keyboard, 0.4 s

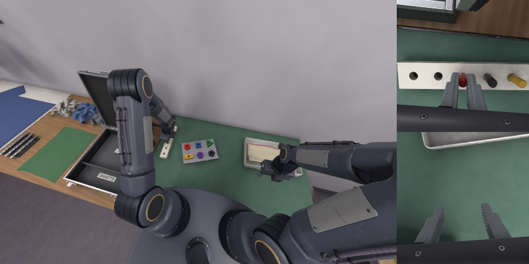R 316 622 190, 0 100 0, 97 0 -24, 54. L -200 730 454, -20 98 5, 24 0 97, 11. Base. Head 14 54. Camera 1578, 0 81 58, 100 0 0

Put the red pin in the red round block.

L> d3 r28 s1 x11
